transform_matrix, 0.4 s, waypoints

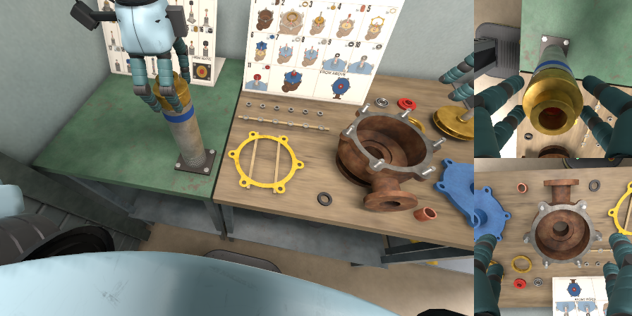R 402 -300 1120, 0 0 -100, 0 100 0, 112, tips 19 -66 131, 19 66 131, -19 66 131, -19 -66 131. L 372 186 1064, 0 0 -100, 99 16 0, 59, tips 19 38 131, 19 -37 131, -19 -37 131, -19 38 131. Base. Camera 120 14 1287, 52 11 -85, 21 -98 0
right matrix: -1.000 0.000 -0.002 0.402 0.000 1.000 0.000 -0.300 0.002 0.000 -1.000 1.120; gripper: 0.112; thumb: 0.019 -0.066 0.131; index: 0.019 0.066 0.131; middle: -0.019 0.066 0.131; ring: -0.019 -0.066 0.131
left matrix: -0.164 0.986 -0.004 0.372 0.986 0.164 -0.002 0.186 -0.001 -0.004 -1.000 1.064; gripper: 0.059; thumb: 0.019 0.038 0.131; index: 0.019 -0.037 0.131; middle: -0.019 -0.037 0.131; ring: -0.019 0.038 0.131
base: 0.000 0.000 0.000

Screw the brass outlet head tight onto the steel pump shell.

left matrix: -0.925 0.379 -0.002 0.371 0.379 0.925 -0.003 0.186 0.000 -0.004 -1.000 1.065; gripper: 0.058; middle: -0.019 -0.038 0.131
